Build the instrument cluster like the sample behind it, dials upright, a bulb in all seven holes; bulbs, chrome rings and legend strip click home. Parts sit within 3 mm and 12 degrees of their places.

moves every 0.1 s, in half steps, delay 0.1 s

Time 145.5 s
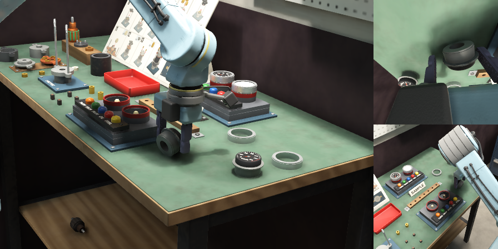C521 R501618522494600497443499582070e445521557

R497500497474502536500
R499500497485500521500
R500500500493500508500
hold
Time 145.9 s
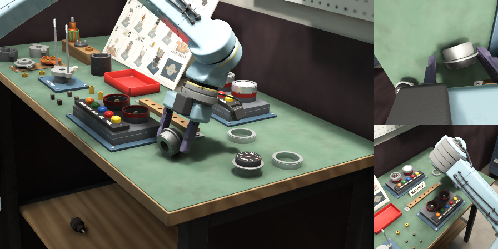C521 R500618521472594481443500582070e450533564

hold
hold
R496504507503494499500
R492504512503488499480
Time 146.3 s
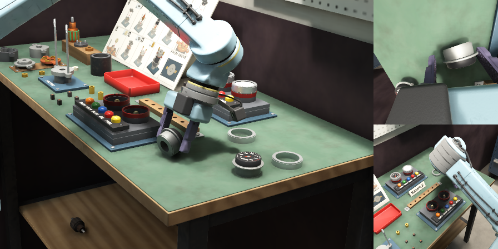C521 R500618521472594481443500582070e450533564

R492502512
R496502507
hold
hold
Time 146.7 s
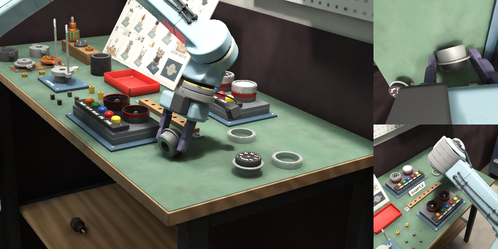C521 R499618523473594480439499579057e449532565

R499494502
R499486502500498500490
R501484503506488494500e487472490
R505488506512478487500e481458481
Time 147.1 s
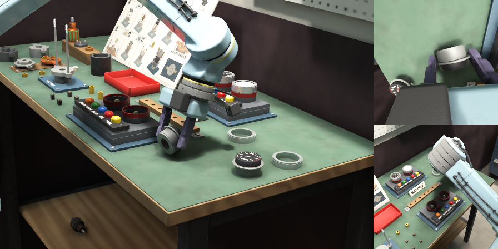C521 R499616524474594480438499578057e448531565

R506490506521466479500e476444469
R510494509529456475500
R510496509535452475500
R510498509538452478500
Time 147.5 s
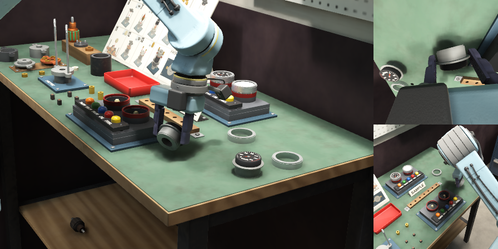C521 R501615525494599492419499558057e443520559

R509498511539452481500
R507498513541450483500
R504500514542450488500
R502502513542452492500
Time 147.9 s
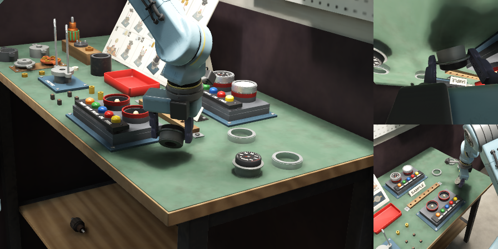C521 R502615528505598521403500525057e443510539

R502504513542452499500
R500506513544450501500
R498508512544448505500
R496508511543450509500
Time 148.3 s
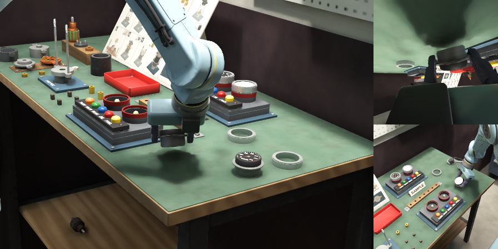C521 R503616531494586551401500489057e450512521

R494508513542450513500
R493510510540454514500
R494508506531462514500
R496506505522472511500
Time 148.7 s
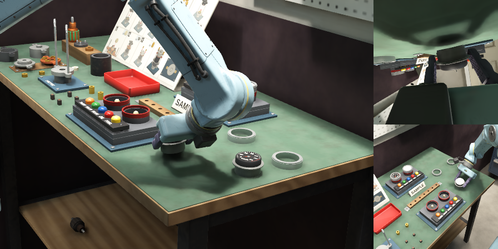C521 R501617533466566567411500455057e461524508

R497510503510486507500
R497514503503494503514
R499510502
R500504500
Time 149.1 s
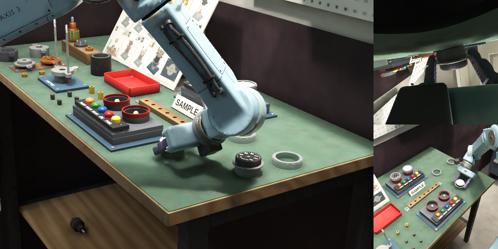C521 R501620534457560568416500446061e465532504

hold
hold
R503496503
R507490504
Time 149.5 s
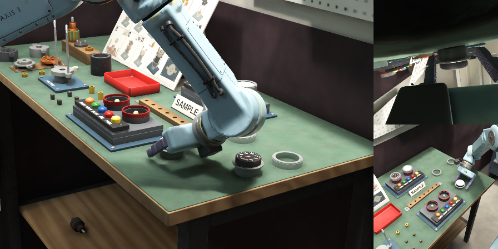C521 R501620534457560568416500446071e466532504

R505478504
R502468501498500499486
R500474500486500491500
R501488498471500480500
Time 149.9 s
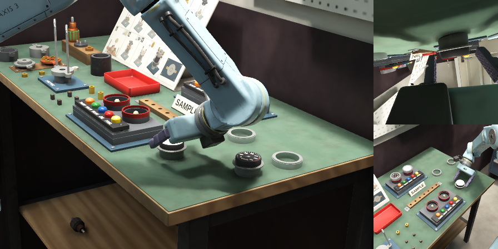C521 R502615534457561566416500446067e464530505

R501494498457500470500
R499494496450500466500
R497492495446500464500
R497490495444500464500
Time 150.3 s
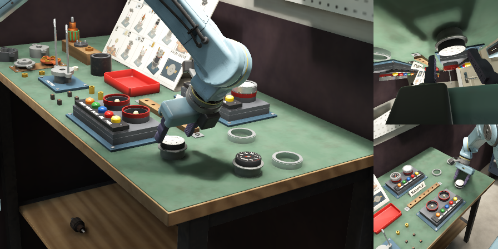C521 R502613534473587542416501446057e456518516

R497490495447500467500
R497492495453500471500
R499496496465500477500
R500500500479500485500
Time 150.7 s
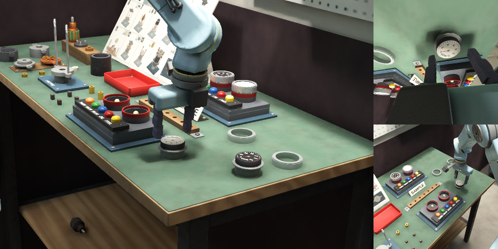C521 R501612532496600508416500445057e444508533

R501502498489502495500
R500502500
hold
hold
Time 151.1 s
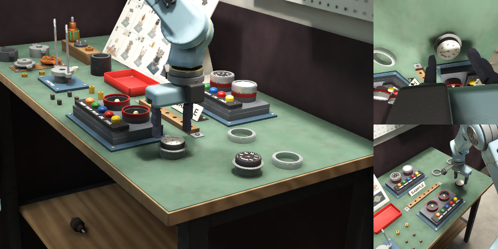C521 R501612532500600501416500446057e441507539

hold
R499508502
R499516502
R499522502
R500526500
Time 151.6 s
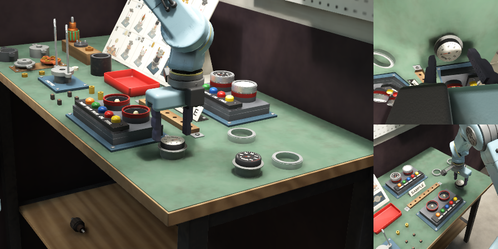C521 R501614532500600501416500446057e442508539

R500520500
R498512499500498500485
hold
R499500497
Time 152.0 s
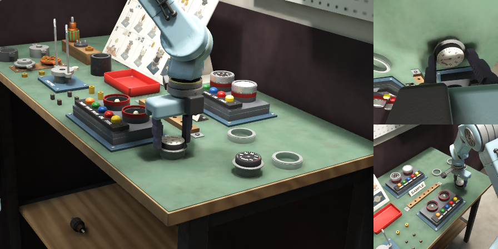C521 R501618532499600501416500446050e444510539

hold
hold
R500500500500500500492
hold
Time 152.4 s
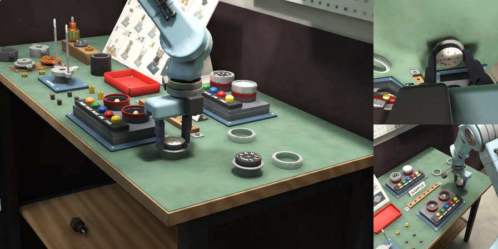C521 R501618532500600501416500446047e444510539

R500498500
R500488500
R497476501500498500500
R494472505500484500500
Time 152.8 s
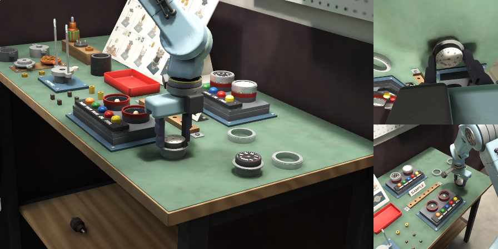C521 R501616532500600501416500445047e443509539

R488476511500464500500
R480476517500448500500
R472474523500436500500
R469474526500432500500
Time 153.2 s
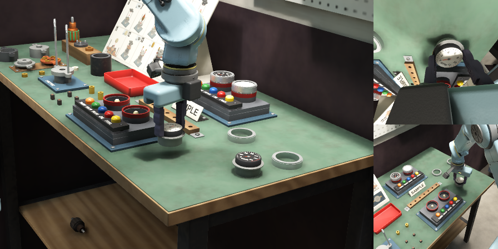C521 R497611535500600501436500423047e439505537

R468478528500430500500
R466480529500430500500
R468480530500430500500
R466480529500430500500
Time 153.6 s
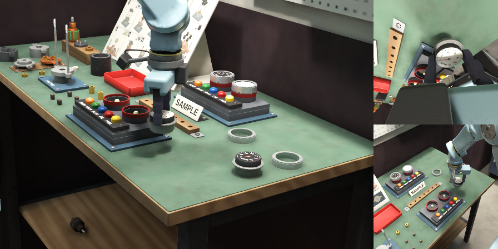C521 R491607540500600501477501403047e433500533

R465482531500430500500
R465484531500430500500
R465486531500430500500
R466486529500430500500
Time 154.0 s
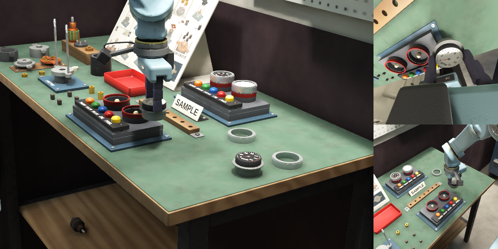C521 R484603547500600501530501405047e427496531

R463488530500430500500
R463492532500430500500
R465496533501430498500
R468502528501434498500
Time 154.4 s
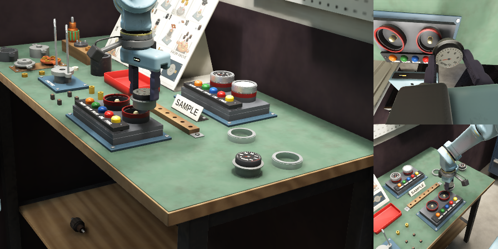C521 R475600554500600501579501438047e423493529

R471510525500440500500
R480514517500454500500
R492514506500472500500
R497508501500486500500
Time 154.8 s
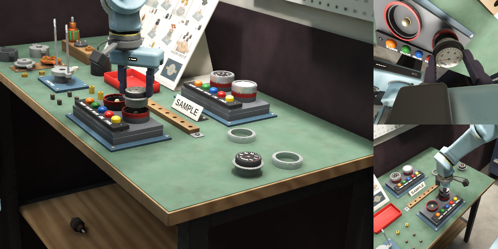C521 R470603559500600501596500473047e422493529

R500502500
hold
hold
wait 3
R500502500
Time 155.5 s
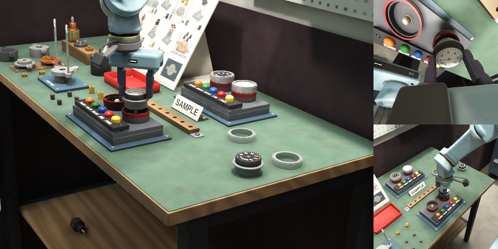C521 R470603559500600501597500477047e423493529

R501504498
R501510498
R500516500
R500520500
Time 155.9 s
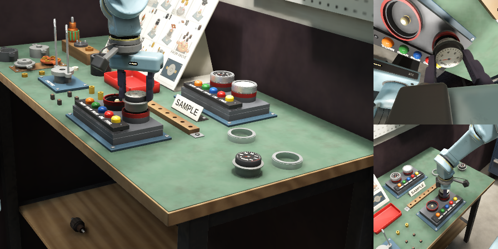C521 R470604559500600501597500477047e424493529

R500522500
R498518499
R500514500
R500506500
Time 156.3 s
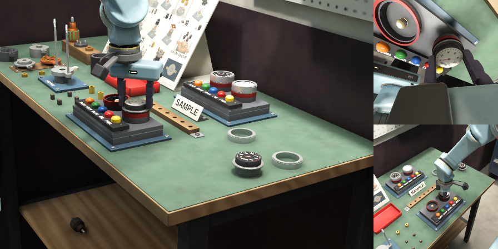C521 R470609559500600501597500477047e426495530

hold
hold
R500502500500500500510
R500502500500500500506
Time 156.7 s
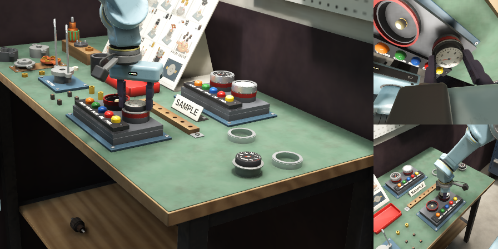C521 R470610559500600501597500477047e427495530

hold
hold
R500500500
R498496499
R497490501
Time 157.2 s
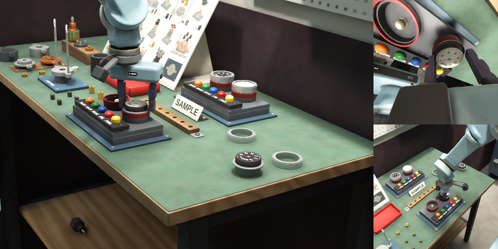C521 R470610559500600501597500477053e427495530

R497482501
R503474499500500500503
R517470484
R537472470500502500500
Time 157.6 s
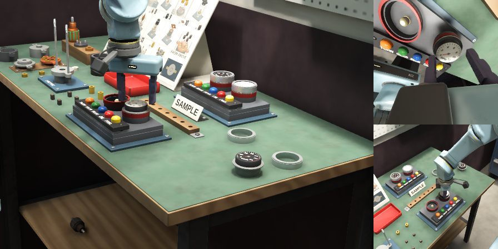C521 R470605558500600501597500477056e425494529

R559480451
R573488441500504500500
R578496436
R579500435500504500500
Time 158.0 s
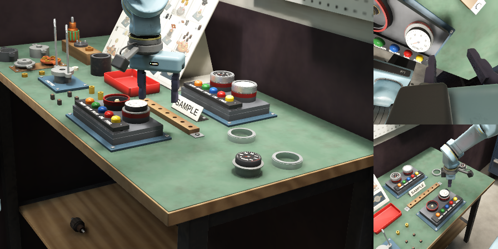C521 R483602548500600501597500475056e427495524

R578504436500504500500
R579506435500504500500
R578510436498504499500
R578514436498504499500
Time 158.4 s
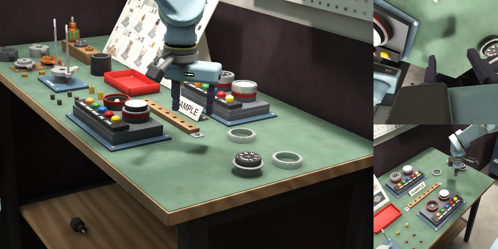C521 R500602533500600501596500472056e437500518

R578518436500504500500
R576520438500504500500
R570526442500504500500
R561530452500504500500
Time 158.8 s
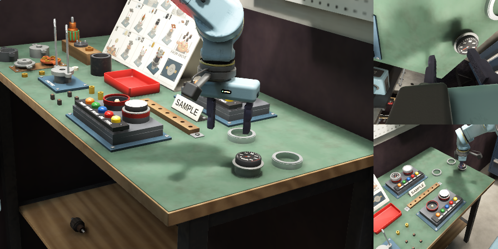C521 R517606520500600501595501469056e448509512

R540530466
R520524483
R506514495
R503504499
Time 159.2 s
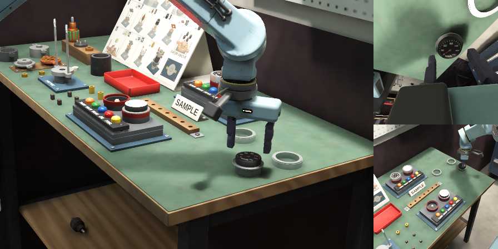C521 R524612514499600501595501468056e456518508

hold
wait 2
R502506501
R504512501
R502522501
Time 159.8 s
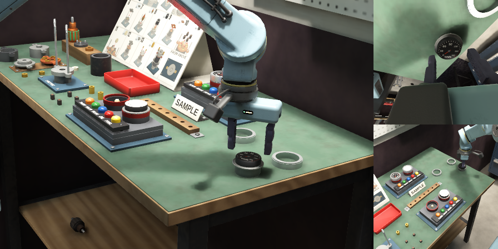C521 R524613514500600501595501468056e456518508

R499526502
R500520500
R503510499500502500485
R503504499
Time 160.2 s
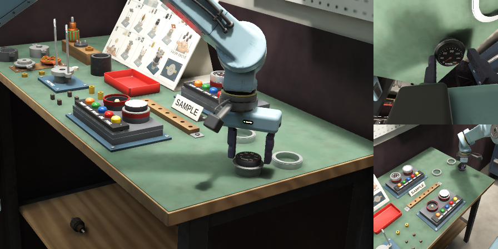C521 R525617514499600501595501468056e458521508

hold
R502500501
hold
R500500500500498500492
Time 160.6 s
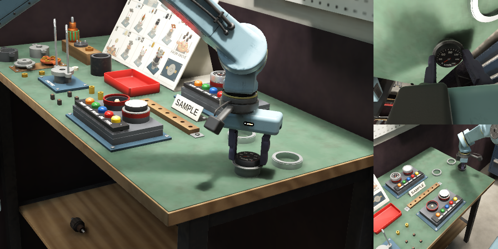C521 R525618514500600501594501467047e458521508

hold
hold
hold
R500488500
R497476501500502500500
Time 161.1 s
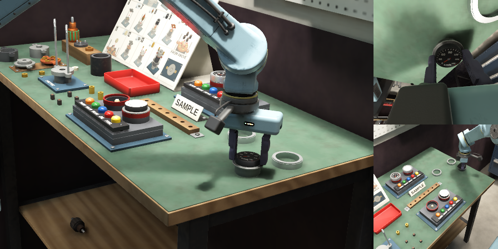C521 R525618514500600501595501468047e458521508

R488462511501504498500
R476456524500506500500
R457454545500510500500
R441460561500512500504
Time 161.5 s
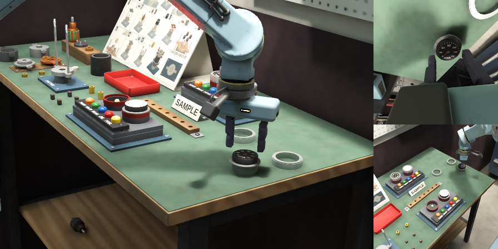C521 R523611516500600501594500465048e454516509

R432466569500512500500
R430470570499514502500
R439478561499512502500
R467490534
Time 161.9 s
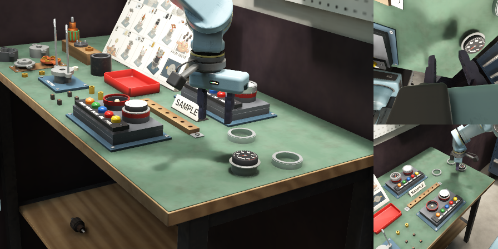C521 R509603530500600501590500456042e443505517

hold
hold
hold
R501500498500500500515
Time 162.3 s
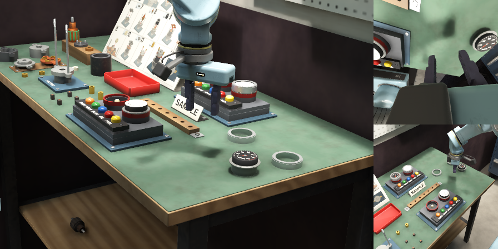C521 R505602535500600500589500454042e441503520

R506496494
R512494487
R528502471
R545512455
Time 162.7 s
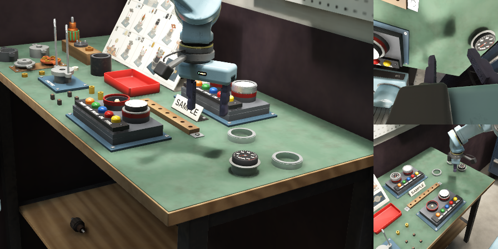C521 R506601533500600500589500454057e441503519

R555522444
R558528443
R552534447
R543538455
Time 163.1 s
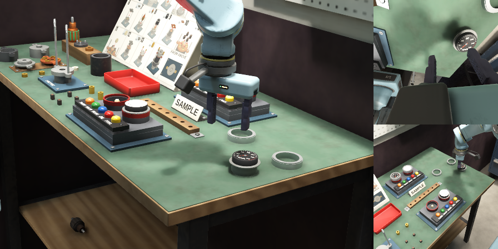C521 R517605523500600501589501454057e449510514

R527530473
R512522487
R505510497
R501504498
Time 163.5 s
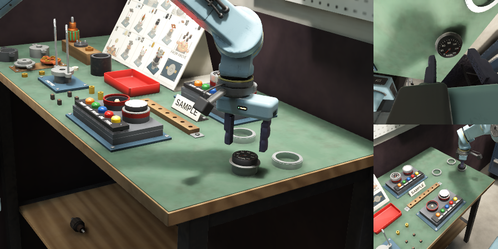C521 R523611516500600501589501454057e455517511

hold
hold
hold
R501508503
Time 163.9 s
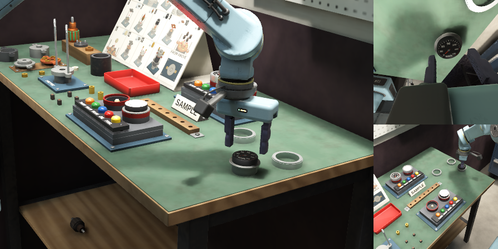C521 R523612516500600501589500454057e455517510

R501516503
R502524501
R500524500
R500520500
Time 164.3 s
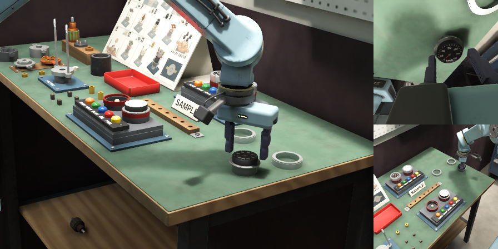C521 R524616516500600500589500454057e456518511

R502512501500500500485
R503504499
R503500499
hold
